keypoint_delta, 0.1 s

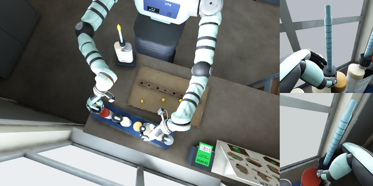R -211 817 88, 13 88 -45, -96 0 -28, 24, tips 12 21 104, 19 56 105, 3 58 105. L 13 814 -6, -60 75 28, 43 0 90, 25, tips 13 -20 104, 18 -58 105, 3 -58 105. Base. Camera 1061, 0 98 21, 100 0 0

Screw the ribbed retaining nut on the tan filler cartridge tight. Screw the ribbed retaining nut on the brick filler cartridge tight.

R500500500505499502497499498t500499500i500501500m500501500 L501500501501500502498500493t500501500i500499500m500499500 B500500500
